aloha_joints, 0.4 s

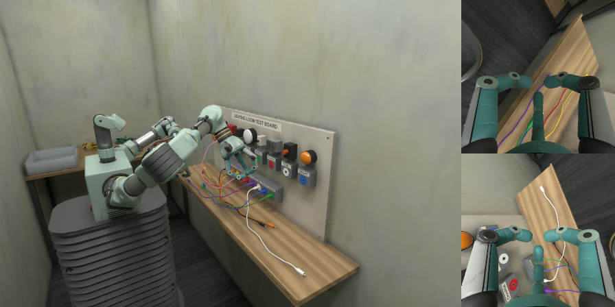R joints 157 55 -130 103 -138 132 42, 444 -476 284, 30 -51 -81, -41 70 -59, 22, tips 0 -19 133, 16 9 133, -16 10 132. L joints 114 16 -104 124 -129 141 125, 378 162 73, 13 59 -80, 17 78 61, 22, tips 0 19 133, 17 -10 132, -16 -9 133. Torso joints 216. Base. Camera 4 -1182 640, 44 84 -31, 88 -48 -4
[1.987, 0.283, -1.813, 2.158, -2.254, 2.462, 2.179, 0.16, 0.000, 0.019, 0.133, 0.017, -0.010, 0.132, -0.016, -0.009, 0.133, 2.745, 0.968, -2.267, 1.805, -2.415, 2.298, 0.728, 0.15, 0.000, -0.019, 0.133, 0.016, 0.009, 0.133, -0.016, 0.010, 0.132, 0.216, 0.000, 0.000, 0.000]

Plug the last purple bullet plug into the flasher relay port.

[1.876, 0.283, -1.874, 1.991, -2.299, 2.429, 2.234, 0.16, 0.000, 0.019, 0.133, 0.016, -0.009, 0.132, -0.016, -0.009, 0.132, 2.746, 0.969, -2.267, 1.805, -2.415, 2.298, 0.727, 0.15, 0.000, -0.019, 0.133, 0.017, 0.010, 0.132, -0.017, 0.010, 0.132, 0.216, 0.000, 0.000, 0.000]
